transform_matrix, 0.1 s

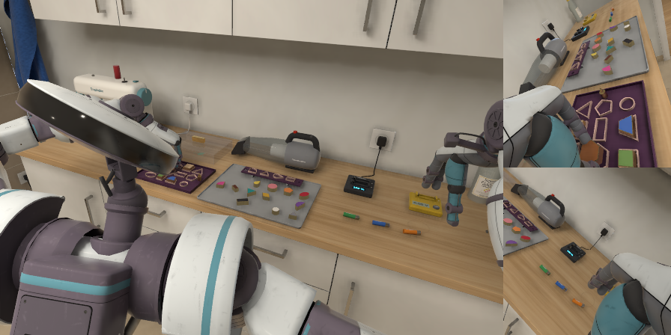R 384 -633 234, 0 0 -100, 100 0 0, 119, tips 21 -14 152, 30 130 154, 6 130 155. L 746 170 43, 1 0 -100, -28 96 0, 14, tips 21 -33 153, 23 -82 155, 9 -55 79. Base. Camera -274 -297 623, 87 13 -48, 16 -99 3
right matrix: 0.000 1.000 0.000 0.384 1.000 0.000 0.000 -0.633 0.000 0.000 -1.000 0.234; gripper: 0.119; thumb: 0.021 -0.014 0.152; index: 0.030 0.130 0.154; middle: 0.006 0.130 0.155
left matrix: -0.961 -0.275 0.007 0.746 -0.275 0.961 0.002 0.170 -0.008 0.000 -1.000 0.043; gripper: 0.014; thumb: 0.021 -0.033 0.153; index: 0.023 -0.082 0.155; middle: 0.009 -0.055 0.079
base: 0.000 0.000 0.000

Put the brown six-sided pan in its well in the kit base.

right matrix: 0.000 1.000 0.000 0.384 1.000 0.000 -0.001 -0.633 -0.001 0.000 -1.000 0.234
left matrix: -0.956 -0.294 0.011 0.746 -0.294 0.956 0.014 0.170 -0.015 0.010 -1.000 0.043; gripper: 0.000; thumb: 0.023 -0.051 0.149; index: 0.026 -0.065 0.150
